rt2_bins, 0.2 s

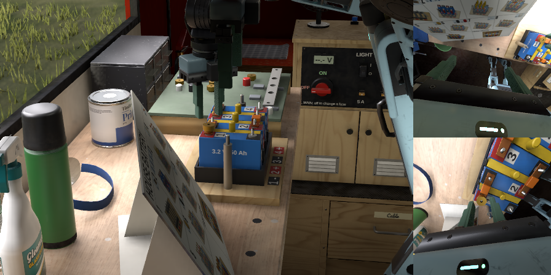R 458 79 174, 0 0 -100, -82 -58 0, 33. L 375 339 346, 0 0 -100, 0 -100 0, 110. Base. Camera 228 1389 669, 16 -91 -39, -99 -17 -2

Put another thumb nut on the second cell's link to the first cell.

0 131 108 135 128 128 149 178 128 128 128 128 128 128 0 128 128 128
